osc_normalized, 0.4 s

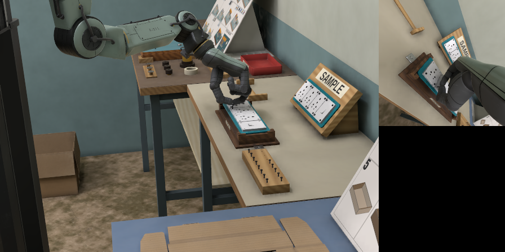R 472 252 51, 10 -42 -90, 97 24 0, 0, tips 22 46 129, 25 64 131, 8 52 83, -14 49 74. Base. Camera 528 -1388 619, -10 93 -36, 99 9 -4

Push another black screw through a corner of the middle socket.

[-0.006, 0.003, -0.032, 0.000, 0.000, 0.000, 1.00, 0.000, 0.000, 0.000, 0.000, 0.000, 0.000, 0.000, 0.000, 0.000, 0.000, 0.000, 0.000, 0.000, 0.000, 0.000]
